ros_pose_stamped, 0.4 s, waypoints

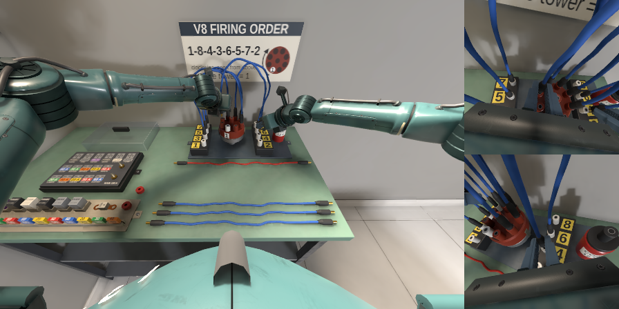R 652 -119 120, 66 39 -65, 50 -86 0, 14. L 688 44 169, 76 -15 -64, -18 -98 1, 14. Base. Head 0 43. Camera 113 0 459, 73 0 -68, 0 -100 0
right_pose: {position: {x: 0.6517, y: -0.1189, z: 0.1200}, orientation: {x: -0.876, y: -0.236, z: -0.405, w: 0.111}}
right_gripper: {position: 0.0138}
left_pose: {position: {x: 0.6883, y: 0.0443, z: 0.1693}, orientation: {x: 0.901, y: -0.082, z: 0.423, w: 0.042}}
left_gripper: {position: 0.0140}
base: {forward: 0.0000, left: 0.0000, turn_left: 0.000}
head: {pan: -0.001, tilt: 0.751}

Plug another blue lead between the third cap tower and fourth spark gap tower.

right_pose: {position: {x: 0.6522, y: -0.1187, z: 0.1147}, orientation: {x: -0.877, y: -0.236, z: -0.404, w: 0.111}}
right_gripper: {position: 0.0000}
left_pose: {position: {x: 0.6885, y: 0.0441, z: 0.1636}, orientation: {x: 0.902, y: -0.082, z: 0.423, w: 0.043}}
left_gripper: {position: 0.0000}
base: {forward: -0.0001, left: 0.0000, turn_left: 0.000}
